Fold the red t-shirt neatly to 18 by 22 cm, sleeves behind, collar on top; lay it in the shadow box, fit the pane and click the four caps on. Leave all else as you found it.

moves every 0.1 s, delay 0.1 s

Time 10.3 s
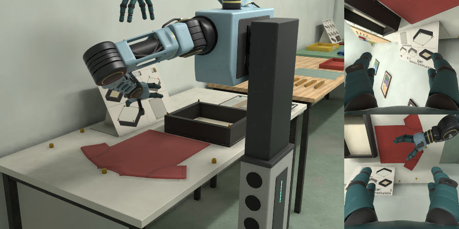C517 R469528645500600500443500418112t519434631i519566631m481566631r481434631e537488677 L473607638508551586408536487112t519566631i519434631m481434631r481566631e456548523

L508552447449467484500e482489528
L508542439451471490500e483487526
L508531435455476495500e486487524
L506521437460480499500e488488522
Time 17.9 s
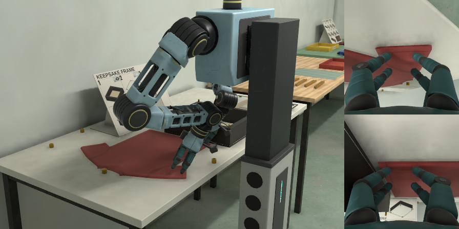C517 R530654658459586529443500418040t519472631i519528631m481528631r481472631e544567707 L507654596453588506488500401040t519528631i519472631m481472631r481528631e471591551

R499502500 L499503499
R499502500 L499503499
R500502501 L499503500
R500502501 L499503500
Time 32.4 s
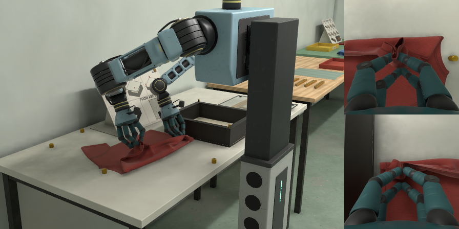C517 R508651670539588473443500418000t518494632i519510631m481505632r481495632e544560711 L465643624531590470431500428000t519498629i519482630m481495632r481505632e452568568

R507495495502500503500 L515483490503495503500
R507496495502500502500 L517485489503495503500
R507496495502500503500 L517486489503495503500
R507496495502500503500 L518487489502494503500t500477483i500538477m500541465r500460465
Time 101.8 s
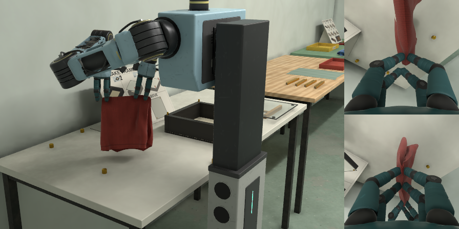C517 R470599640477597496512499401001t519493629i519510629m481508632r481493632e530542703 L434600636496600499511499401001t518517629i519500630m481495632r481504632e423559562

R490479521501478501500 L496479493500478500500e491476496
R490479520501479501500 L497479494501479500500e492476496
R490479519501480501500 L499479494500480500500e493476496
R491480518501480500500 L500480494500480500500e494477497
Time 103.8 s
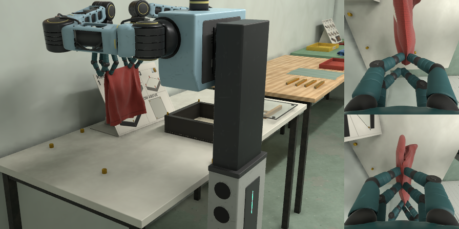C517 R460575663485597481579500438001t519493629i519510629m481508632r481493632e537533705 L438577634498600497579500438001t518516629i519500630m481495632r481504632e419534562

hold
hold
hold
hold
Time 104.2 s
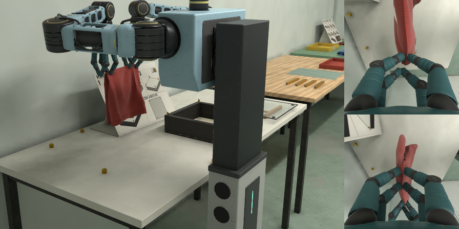C517 R460575663485597481579500438001t519493629i519510629m481508632r481493632e537533705 L438577633498600497579499438001t518516629i519500630m481495632r481504632e419534562

hold
hold
R500500499500499500500
hold
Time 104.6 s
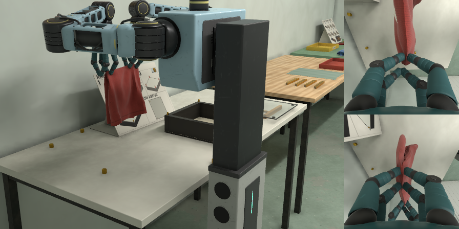C517 R460575663485597481579500438001t519493629i519510629m481508632r481493632e537533705 L438577633498600497579499438001t518516629i519500630m481495632r481504632e419535562

hold
B500498500
B499492500
B497484500
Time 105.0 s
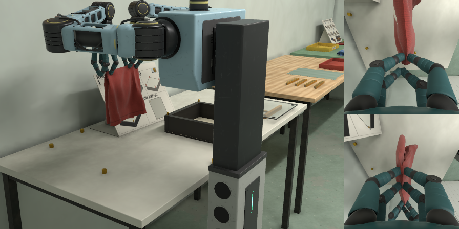C517 R460575663485597481579500439001t519493629i519510629m481508632r481493632e538533706 L438577634499600497579499438001t518516629i519500630m481495632r481504632e420534563

R503499501 B496476500
B495468500
B494461501
B493455501
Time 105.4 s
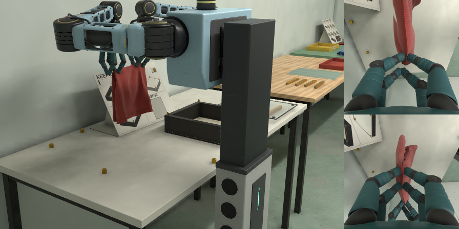C517 R469575672485597481579500439001t519493629i519510629m481508632r481493632e547533715 L447577643498600497579499438001t518516629i519500630m481495632r481504632e429534572

B492449501
B491444500
B491440500
B490437501
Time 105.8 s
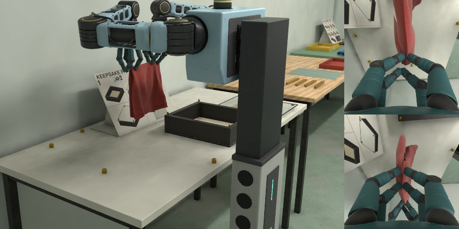C517 R483575687485597481579500439001t519493629i519510629m481508632r481493632e558533727 L461577657498600497579499438001t518516629i519500630m481495632r481504632e441534584

B490435501
B490435501
B490435501
B490436501
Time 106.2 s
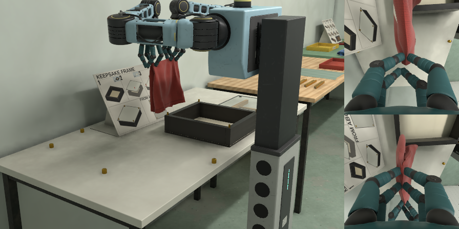C517 R505575709485597481580500439001t519493629i519510629m481508632r481493632e581533752 L483577680498600497579499439001t518516629i519500630m481495632r481504632e464534609

B490438500
B491441500
B491445501
B492451501
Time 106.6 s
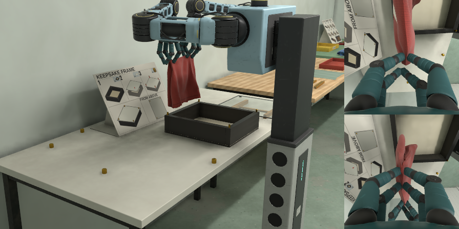C517 R522575728485597481580500440001t519493629i519510629m481508632r481493632e599533770 L500577699498600497579499439001t518516629i519500630m481495632r481504632e482534627

B493457500
B495464500
B496471501
B497478501
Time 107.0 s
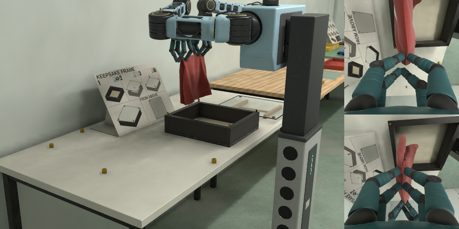C517 R533575740485597481580500440001t519493629i519510629m481508632r481493632e609533782 L511577710498600497579499439001t518517629i519500630m481495632r481504632e493535638

B497486500
hold
hold
hold
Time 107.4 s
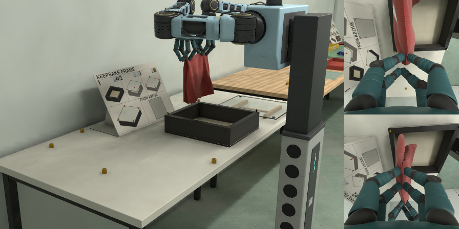C517 R536575742485597481580500440001t519493629i519510629m481508632r481493632e612533785 L514577713498600497579500439001t518517629i519500630m481495632r481504632e496535641

hold
hold
hold
hold
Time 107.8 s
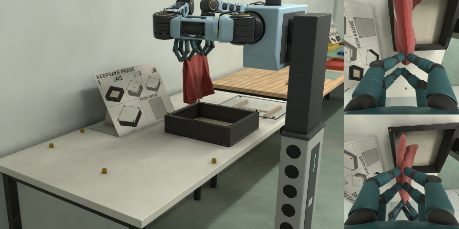C517 R535575742485597481580500440001t519493629i519510629m481508632r481493632e612533784 L513577712498600497579499439001t518517629i519500630m481495632r481504632e496535641

hold
hold
hold
hold
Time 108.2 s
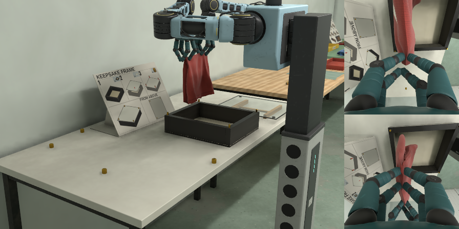C517 R536575742485597481580500440001t519493629i519510629m481508632r481493632e612533785 L514577712498600497579499439001t518517629i519500630m481495632r481504632e496534641

hold
hold
hold
hold
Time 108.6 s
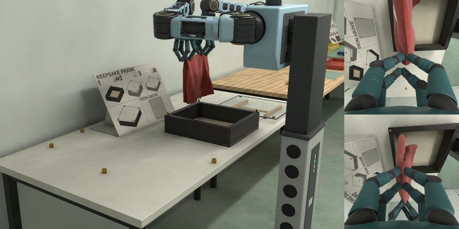C517 R536575742485597481580500440001t519493629i519510629m481508632r481493632e612533785 L514577712498600497579499439001t518517629i519500630m481495632r481504632e496534641

hold
hold
hold
hold
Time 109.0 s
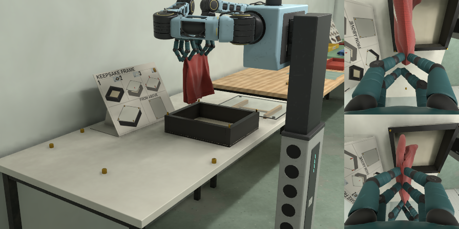C517 R536575742485597481580500440001t519493629i519510629m481508632r481493632e612533785 L514577712498600497579499439001t518517629i519500630m481495632r481504632e496534641

hold
R491499504 L491499503
R482499508 L480499508
R474500512500501500500 L472499512
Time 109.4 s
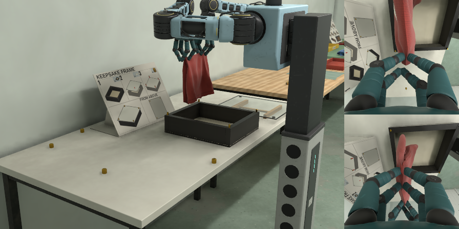C517 R534575743485597481580500440001t519493629i519510629m481508632r481493632e610533784 L512577713498600497579499439001t518517629i519500630m481495632r481504632e496534641

R471500513 L469500513
R471500512 L470500513
R472499512 L472499512501501501500
R474499511r500543461 L474499511
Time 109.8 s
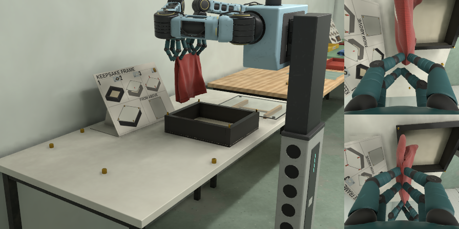C517 R524575747486597480579499439001t519493629i519510629m481508632r481493632e604534782 L502577718499600497579499439001t518517629i519500630m481495632r481504632e497534644

R475499511 L475499511
R475500510 L475500511
R476500511 L476501511
R476502511e481498490 L476502510
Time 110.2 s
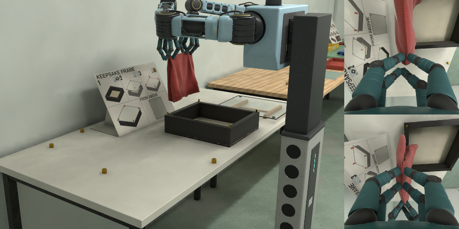C517 R516575751486597480579499439001t519493629i519510629m481508632r481493632e597534779 L493577722499600497579499438001t518517629i519500630m481495632r481504632e498534648

R477503511e480497489 L477503510
R479504510 L478504510e507497515
R481505509 L480506509
R484506507 L484506507
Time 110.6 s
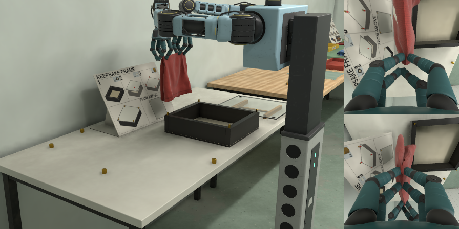C517 R509577754486597480579499439001t519493629i519510629m481508632r481493632e592533776 L486578725499600497579499438001t518517629i519500630m481495632r481504632e500533652

R487509506 L488509505
R491512504 L491511504
R494515504 L494515503
R496520502 L496521502
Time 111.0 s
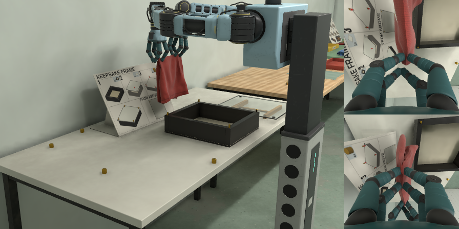C517 R505580756486597480579499439001t519493629i519510629m481508632r481493632e589534774 L482582727498600497579500438001t518517629i519500630m481495632r481504632e501534654

R497525502 L497525502500500500500
R498528501 L498528501
R499528500 L499528500
R501527499 L501527499
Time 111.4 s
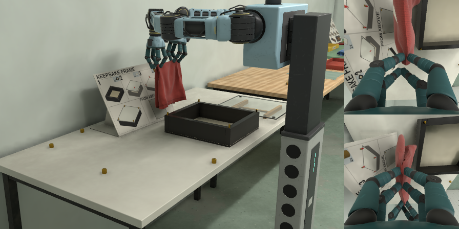C517 R504589757486597481579500439001t519493629i519510629m481508632r481493632e588538774 L481590728498600497579499438001t518517629i519500630m481495632r481504632e502538655

R503524498 L503524497
R506523496 L506523495
R508521495 L508521494
R510520493 L510520493
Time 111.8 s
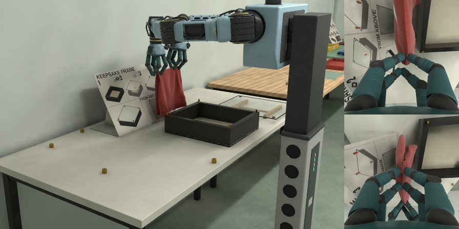C517 R505597757485597481579500439001t519493629i519510629m481508632r481493632e589541774 L482598727498600497579500438001t518517629i519500630m481495632r481504632e502542654

R511519492 L510518492
R512517491 L511517491
R513515491 L513515490
R515513489 L515514489e495505490
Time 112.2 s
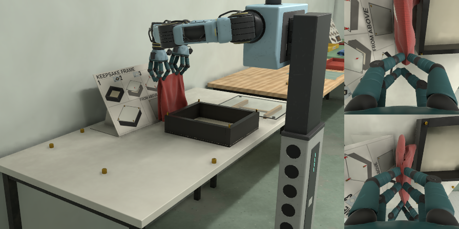C517 R508602754485597481579500439001t519493629i519510629m481508632r481493632e592544776 L485604725498600497579500438001t518517629i519500630m481495632r481504632e500545651

R517512488e511505506 L517512487
R519510487 L519510486
R520508486 L520508486
R515506489 L515506489
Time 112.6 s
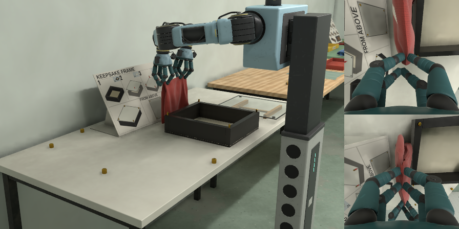C517 R513606751485597481579500439001t519493629i519510629m481508632r481493632e596546778 L491607721498600497579500438001t518517629i519500630m481495632r481504632e498547646

R509503493
hold
hold
hold
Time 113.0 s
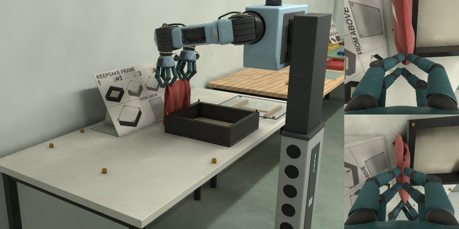C517 R515607749485597481579500439001t519493629i519510629m481508632r481493632e597546779 L493608720498600497579500438001t518517629i519500630m481495632r481504632e498547645

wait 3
R502499499
L501499499
hold
hold
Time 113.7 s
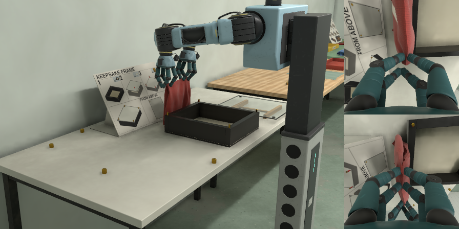C517 R515607749485597481579500439001t519493629i519510629m481508632r481493632e598546779 L493608720498600497579500438001t518517629i519500630m481495632r481504632e498547645

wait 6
R507499496501500502500 L507500495501500501500
R512500492502500503500 L513500491502500502500
R517500489503500504500 L518500488503500503500
R519501487503500504500 L520501486503500504500
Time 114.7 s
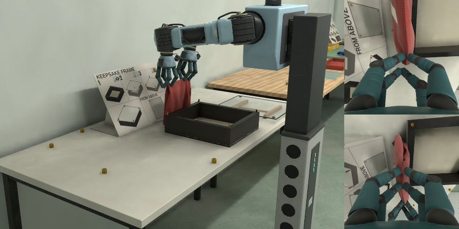C517 R517607748483597482579502439001t519493629i519510629m481508632r481493632e600546780 L495609719497600498578501438001t518517629i519500630m481495632r481504632e497547642

R520502486503500504500 L520502486503499504500
R520503486503499503500 L519503486502499504500
R519504486503499503500 L519504487502500503500
R519504487503499503500 L519504487502500503500
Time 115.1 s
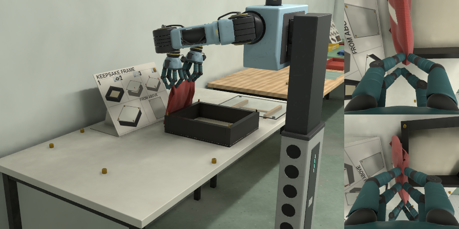C517 R523608744479597485579508439001t519493629i519510629m481508632r481493632e605546782 L501609715492600502579507439001t518517629i519500630m481495632r481504632e496548638

R519504486502500503500 L519505486503500503500
R520505486502500504500 L519505486503500503500
R520507486503500504500 L519506486503500504500
R520508486503500504500e511500503 L519507486503500504500e499502491
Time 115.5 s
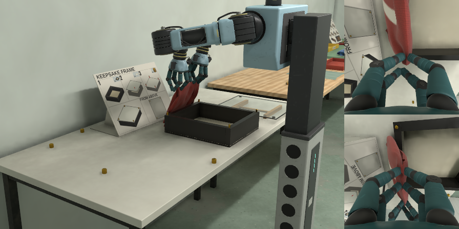C517 R529609740475596488578513439001t519493629i519510629m481508632r481493632e610547783 L506611711488599505578512439001t518517629i519500630m481495632r481504632e495550634

R520509486503500503500 L520509486503500503500e499502492
R519509486503500503500 L519510486503500503500
R519511486503499503500 L519511486502500503500
R519511486503499503500 L519511486502500503500
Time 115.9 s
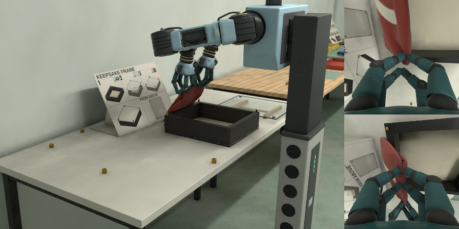C517 R534612737472596491578517439001t519493629i519510629m481508632r481493632e612547784 L511613708485598508578517439001t518517629i519500630m481495632r481504632e495550631

R519512487502500503500 L519512487502500503500
R519512487502500503500 L518513487503500503500
R518514487502500503500 L518514487503500503500
R518515487503500504500 L518515487502500503500
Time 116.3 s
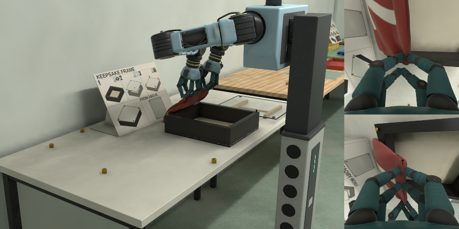C517 R540616732468595494577522440001t519493629i519510629m481508632r481493632e616550784 L518618703481598511577522440001t518517629i519500630m481495632r481504632e495553629

R518516487 L518515487502500503500
R518516487502500503500 L518516488502500503500
R517516488502500502500 L517516488
R517516488 L516516488
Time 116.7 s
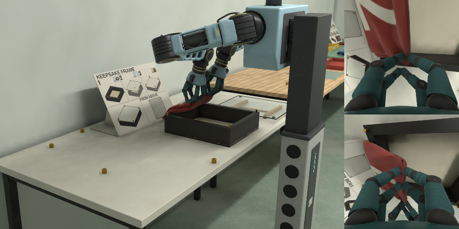C517 R546621729465594496576526441001t519493629i519510629m481508632r481493632e617553784 L523623700477597513576526440001t518517629i519500630m481495632r481504632e496556629

R516515488 L516516488501500501500
R516515488 L516515488
R516515489 L516515489e503507502
R515515489 L516515489
